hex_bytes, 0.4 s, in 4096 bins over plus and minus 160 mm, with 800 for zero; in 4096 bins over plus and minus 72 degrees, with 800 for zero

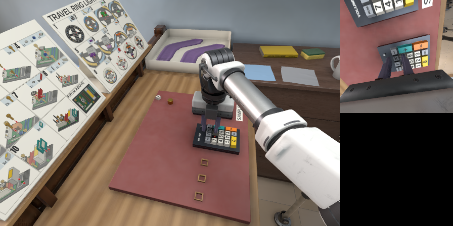R 102 457 432, 0 100 0, 96 0 -27, 27. Camera 1387, -4 67 74, 100 6 0

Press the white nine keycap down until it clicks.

8018017DC8027FC7FFC10
